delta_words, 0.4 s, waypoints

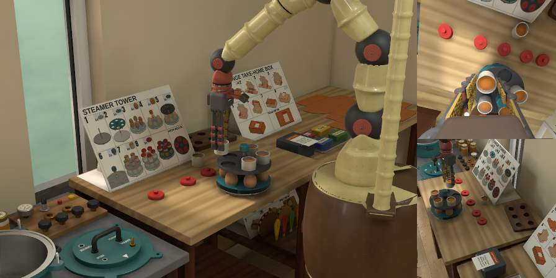R 45 759 1946, 0 100 1, 41 0 91, 48. Base. Camera 928, 0 36 93, 100 0 0

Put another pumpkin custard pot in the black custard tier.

R right 23 down 24 near 20 tipnear 1 ccw 5 close 6 B500500500
